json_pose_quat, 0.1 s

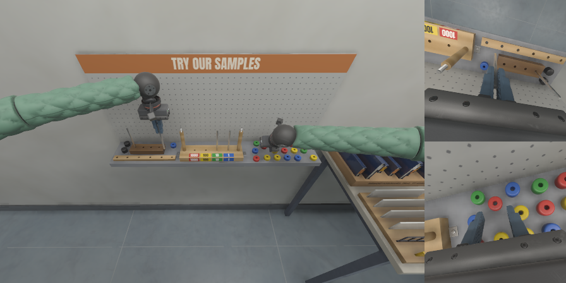R 747 -278 50, 57 0 -82, -1 -100 0, 42. L 723 225 172, 0 0 -100, 0 100 0, 7. Base. Head 0 44. Camera 146 -1 664, 72 -1 -70, -1 -100 0
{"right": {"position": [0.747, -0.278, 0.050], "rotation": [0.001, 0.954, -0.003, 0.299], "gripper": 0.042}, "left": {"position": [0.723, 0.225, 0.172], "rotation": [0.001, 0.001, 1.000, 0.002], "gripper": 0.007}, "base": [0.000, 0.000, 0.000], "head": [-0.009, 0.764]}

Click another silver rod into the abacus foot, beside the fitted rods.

{"left": {"position": [0.707, 0.169, 0.171], "rotation": [0.000, 0.002, 1.000, 0.000], "gripper": 0.000}, "head": [-0.007, 0.763]}
